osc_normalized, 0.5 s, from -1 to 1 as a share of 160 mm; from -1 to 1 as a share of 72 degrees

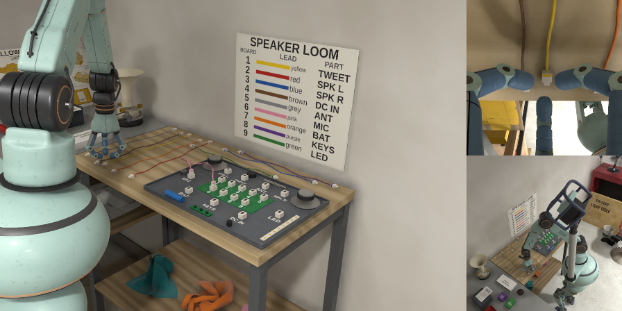R 308 289 25, -8 1 -100, -49 -87 3, 25, tips 0 -20 133, 18 10 132, -18 10 133. Base. Camera -412 -900 603, 69 61 -39, 67 -74 2

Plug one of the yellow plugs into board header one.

[-0.007, -0.026, -0.128, -0.007, 0.000, 0.007, 0.64, 0.000, 0.000, 0.000, 0.000, 0.000, 0.000, 0.000, 0.000, 0.000, 0.000, 0.000, 0.000]
